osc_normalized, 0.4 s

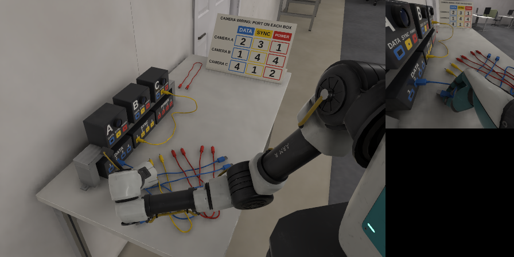R 394 -543 14, 32 -44 -84, -81 -59 0, 2, tips 16 34 124, 16 58 125, 7 44 64, -9 41 57, -21 40 52. Base. Camera 335 115 722, -15 -77 -62, -98 19 1

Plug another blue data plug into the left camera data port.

[-0.002, 0.001, 0.191, -0.005, -0.004, 0.015, 1.00, -0.006, -0.062, 0.031, -0.008, 0.054, 0.028, 0.001, 0.007, -0.009, -0.006, 0.005, -0.004, -0.003, 0.008, -0.006, 0.000, 0.000, 0.000]
